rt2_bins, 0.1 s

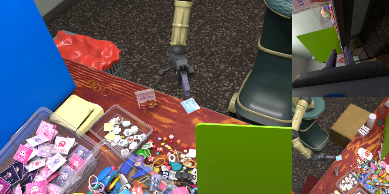R 559 -239 748, 79 61 -8, -6 -6 -100, 25. Camera 1202 120 1569, -50 -45 -74, -53 84 -15

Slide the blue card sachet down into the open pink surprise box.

0 131 130 127 132 124 127 197
